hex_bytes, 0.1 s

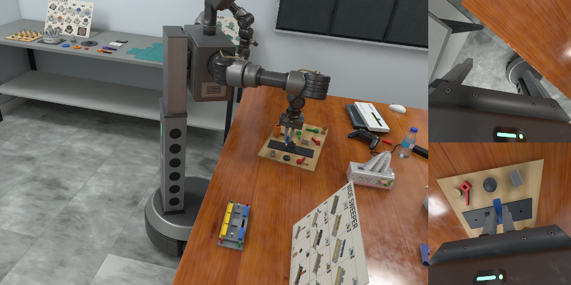R 426 876 1493, 0 100 0, -94 0 34, 13. L 240 783 2244, 0 100 0, 23 0 -97, 110. Base. Camera 975, 4 53 85, 100 -7 0

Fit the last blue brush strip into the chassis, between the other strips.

91B7F68478027FB7F3FFF800800800800800800000800800800
